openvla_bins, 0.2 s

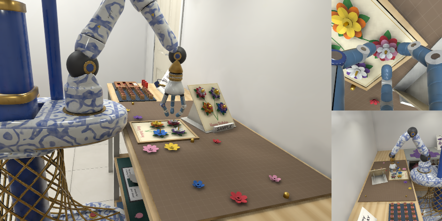R 30 10 1018, -7 94 32, 86 -10 50, 36, tips 0 -26 147, 22 13 147, -22 13 147. Base. Camera 402, 7 -95 -32

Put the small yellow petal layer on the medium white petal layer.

107 115 138 129 121 125 65 128 128 128 128 128 128 128 128 128 128 128 128
